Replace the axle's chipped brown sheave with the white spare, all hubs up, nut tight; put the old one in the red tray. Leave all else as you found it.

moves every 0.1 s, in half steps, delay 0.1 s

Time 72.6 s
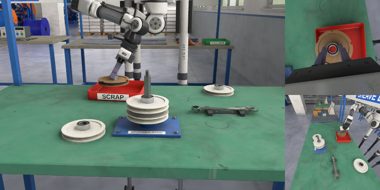C517 R469566534451587501503501600039e430492589

hold
hold
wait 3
R500504500
R500512500
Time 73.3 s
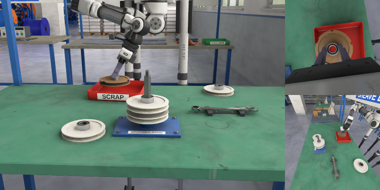C517 R469566535451587501503501600039e430492589

R500524500
R500534500
R502540501
R502538501
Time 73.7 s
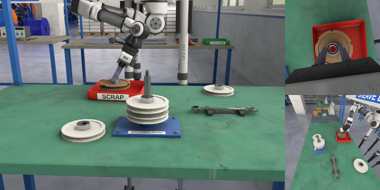C517 R469571535451587501503501600039e429495587

R500530500
R500522500
R502514501
R502508501500500500526
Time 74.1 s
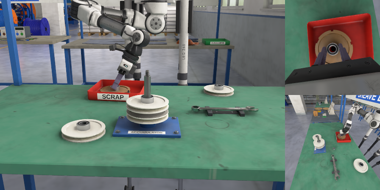C517 R469578535451587501503501600039e429499585

hold
R500500500
hold
hold
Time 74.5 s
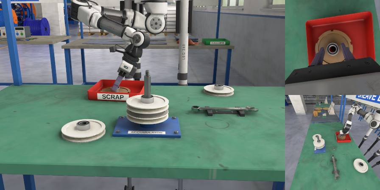C517 R469579535451587501503501600061e429500585

hold
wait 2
R500492500e502488501
R501484498499500497500
R507476493496496491500
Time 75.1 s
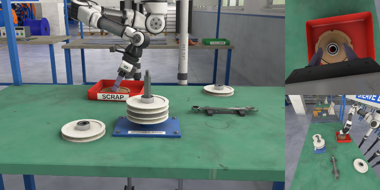C517 R469579535451587501503501600065e429499585

R517472484494492482500
R537470471492486474500
R558472458491482469500
R580474450488478469500
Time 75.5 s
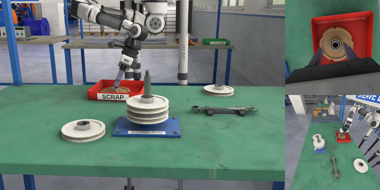C517 R473573531462592495498504600065e428498590

R596478451488474474500e510520457
R609482457489472484500e518510429
R615486465492472490500e530504408
R618490476491474495500e540502400
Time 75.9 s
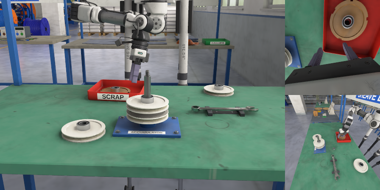C517 R493569521481597483481514597065e430502582

R617492485492474498500e551498398
R620492496493474503500e563490391
R619494505494474506500e578486388
R616496513495476509500
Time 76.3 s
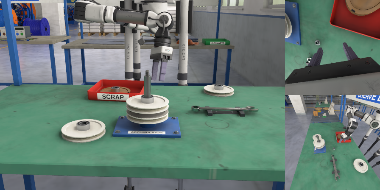C517 R518567518486596475463519591065e440501559

R614496521495476511500
R612498529496476514500
R612500536498476515500e635482410
R609502541497476517500e649482422
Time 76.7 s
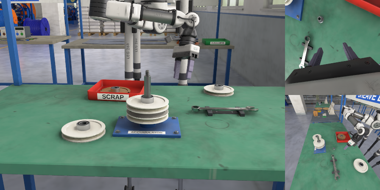C517 R542566522483593469446518582065e463498536

R607504547498478518500e655486435
R603508554500478519500
R599508556499478521500e661492467
R586508555499480521500e650472489
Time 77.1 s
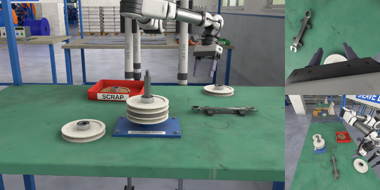C517 R565567531477590464431511572065e496495522

R573508549501484517500e629470504
R551508536500488512500
R530506523500492507500
R514504511
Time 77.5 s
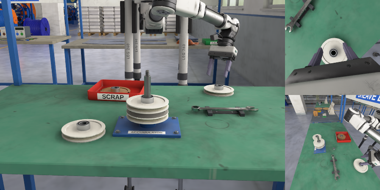C517 R581568541470587460422502563065e523491521

hold
hold
hold
hold
hold
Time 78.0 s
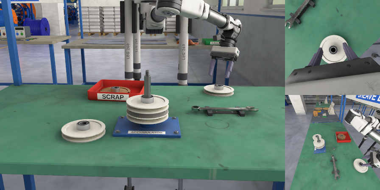C517 R583569543469586460421500562065e527492522

hold
R500506500
R501516498
R503530499
R504540500502498501500
R504542500
